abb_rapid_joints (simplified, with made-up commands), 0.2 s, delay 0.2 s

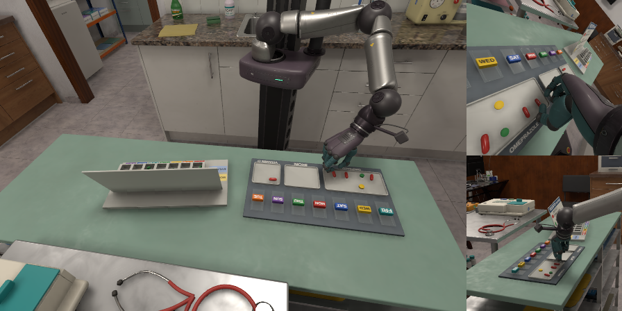R joints -104 82 -68 88 41 54 78, 387 386 835, 2 -1 -100, 78 -63 2, 8, tips 18 30 107, 18 64 108, 7 44 74, -9 40 66, -22 39 59. Torso joints 706. Base. Camera 988 385 1414, -61 -38 -69, -50 87 -4
MoveAbsJ [-103.8,82.3,-68.3,87.7,40.7,53.8,78.2], v10, fine, tool0;
g_MoveTo 8.2;
Set_thumb [17.6,30.5,106.7];
Set_index [18.1,63.7,107.9];
Set_middle [6.6,43.8,73.7];
Set_ring [-9.4,40.1,65.9];
Set_little [-21.5,38.9,59.5];
Set_torso [705.5];
Set_base [0.0,0.0,0.0];

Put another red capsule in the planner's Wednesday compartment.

MoveAbsJ [-102.7,83.6,-65.6,87.6,42.2,50.4,77.4], v60, fine, tool0;
g_MoveTo 8.4;
Set_thumb [17.6,30.3,106.7];
Set_index [18.1,63.8,107.9];
Set_middle [6.6,43.8,73.8];
Set_ring [-9.5,40.1,66.0];
Set_little [-21.2,39.0,58.7];
Set_base [-0.1,0.1,0.0];
